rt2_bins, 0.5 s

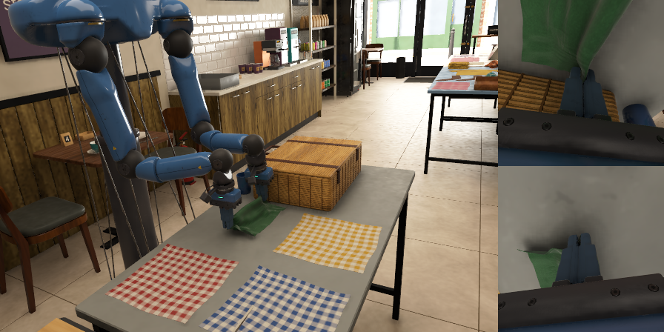R 460 -109 842, 0 0 -100, -100 -5 0, 3. L 475 116 846, -1 21 -98, -100 -5 0, 6. Base. Camera 1115 -1030 1451, -49 80 -34, 87 49 -7

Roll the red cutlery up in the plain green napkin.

0 126 124 139 128 128 128 255 125 126 139 128 128 128 255 128 128 128
